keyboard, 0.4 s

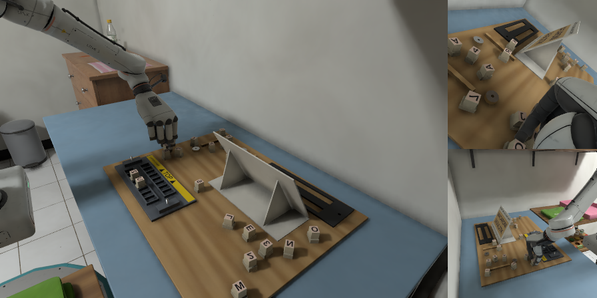R -206 468 855, 0 100 0, 70 0 -71, 7, tips 21 45 177, 23 83 179, 9 62 105, -14 57 94, -30 56 85. Base. Camera 511, 0 49 87, 100 0 0

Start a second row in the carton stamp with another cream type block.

> r4 x7 thumb 1 8 -3 index 1 -9 -3 middle 1 -1 -4 ring 0 -1 -3 little 0 0 -4
